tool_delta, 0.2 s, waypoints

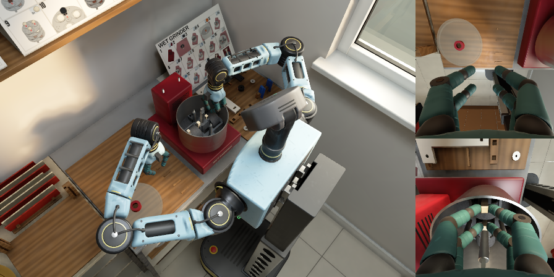R 33 1094 825, -3 100 1, 72 3 -69, 9, tips 19 -13 131, 19 13 131, -19 10 130, -19 -10 130. L -178 1033 522, 0 100 0, 70 0 72, 31, tips 19 24 131, 19 -23 131, -19 -23 131, -19 23 131. Base. Camera 1311, 1 85 52, 100 -1 0

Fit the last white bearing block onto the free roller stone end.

R499500511500500500491t500502499i500497499m500500500r500500500 L500500500500500500499i500500500m500500500r500500500 B500500500
